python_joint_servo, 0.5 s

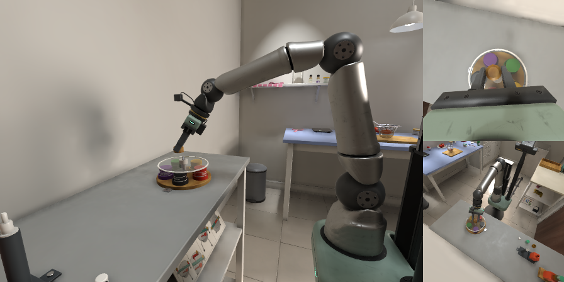R joints -7 8 -6 102 16 40 -27, 591 56 120, 50 18 -85, 33 -94 -1, 35. Torso joints 293. Base. Camera 228 657 288, 36 -91 -21, -93 -37 -1
arm.servo_j([-0.127, 0.134, -0.102, 1.783, 0.282, 0.704, -0.476])
arm.gripper.move(0.035)
torso.move(0.293)
base.move(0.000, 0.000, 0.000)

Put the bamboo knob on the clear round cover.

arm.servo_j([-0.105, 0.108, -0.106, 1.829, 0.306, 0.692, -0.529])
arm.gripper.move(0.025)
